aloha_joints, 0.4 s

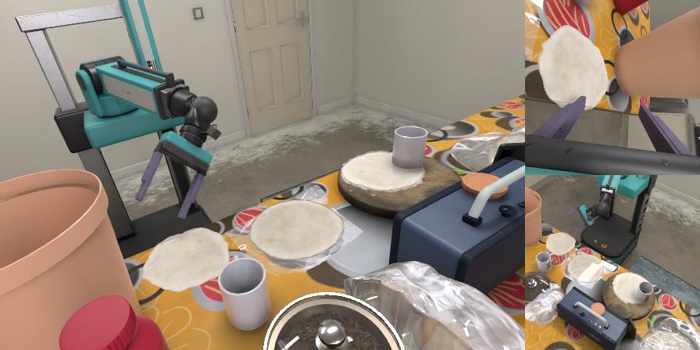R joints -21 83 11 -55 -75 22, 663 8 850, 45 -67 -58, -4 -67 74, 103. Torso joints 552. Camera 1330 -21 1246, -79 35 -50, 47 87 -12
[-0.366, 1.448, 0.011, -0.958, -1.318, 0.389, 0.80, 0.552]

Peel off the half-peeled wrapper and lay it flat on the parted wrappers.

[-0.421, 1.387, 0.021, -1.098, -1.413, 0.409, 0.83, 0.552]
